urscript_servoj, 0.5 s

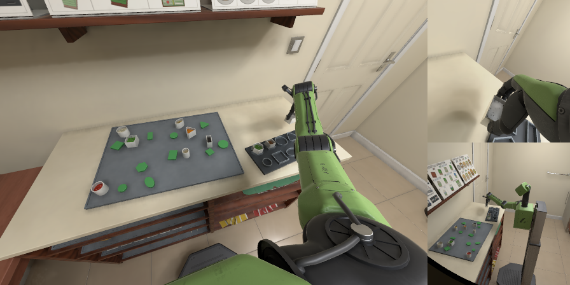R joints 53 41 45 -76 53, 591 -635 107, 13 3 -99, 19 -98 0, 51, tips 15 13 125, 23 78 125, 6 78 126, -10 43 56. Torso joints 689. Base. Head -18 48. Camera 125 -25 592, 64 -21 -74, -31 -95 0
servoj([0.9282, 0.7230, 0.7933, -1.3245, 0.9196])
rq_move(121)
set_thumb([0.015, 0.013, 0.125])
set_index([0.023, 0.078, 0.125])
set_middle([0.006, 0.078, 0.126])
set_ring([-0.010, 0.043, 0.056])
set_torso([0.689])
set_base([0.000, 0.000, 0.0000])
set_head([-0.3145, 0.8389])

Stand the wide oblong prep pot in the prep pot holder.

servoj([0.9267, 0.7207, 0.8017, -1.3319, 0.9210])
rq_move(159)
set_thumb([0.016, 0.034, 0.121])
set_index([0.023, 0.068, 0.124])
set_middle([0.006, 0.067, 0.123])
set_base([0.000, 0.000, -0.1011])
set_head([-0.3115, 0.8404])
